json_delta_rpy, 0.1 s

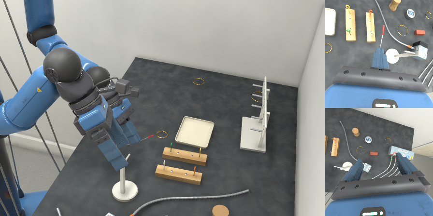R 538 -256 374, 57 -5 -82, 34 -90 29, 94. L 460 41 132, 63 -18 -76, -13 -98 13, 0. Base. Camera 797 -855 1006, -22 76 -61, 95 31 5

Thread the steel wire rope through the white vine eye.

{"left": {"position": {"x": 0.8, "y": 1.9, "z": -8.9}, "rotation": {"roll": 0.1, "pitch": 2.7, "yaw": 0.0}}}
